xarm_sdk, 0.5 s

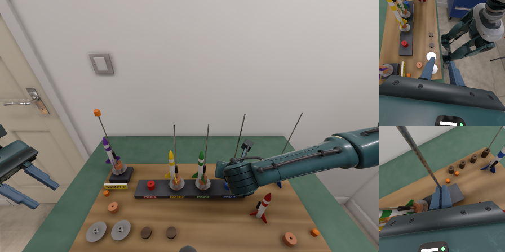R 469 -154 143, 68 -19 -70, -26 -97 0, 2. L 311 323 258, -18 -68 -71, -97 26 0, 34. Base. Head 0 35. Camera 117 -1 576, 82 -1 -57, -1 -100 0
right.set_servo_cartesian([468.7, -154.1, 142.8, 179.8, -45.2, -15.0])
right.set_gripper_position(18)
left.set_servo_cartesian([311.3, 323.1, 257.5, 180.0, -44.8, -104.9])
left.set_gripper_position(266)
base.move(0.0, 0.0, 0.0)
head.move(-0.5, 35.0)

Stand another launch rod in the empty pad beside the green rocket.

right.set_servo_cartesian([468.6, -155.1, 133.3, 179.8, -45.2, -15.1])
right.set_gripper_position(2)
left.set_servo_cartesian([311.3, 323.0, 257.3, 180.0, -44.8, -104.9])
base.move(-0.1, 0.1, 0.0)
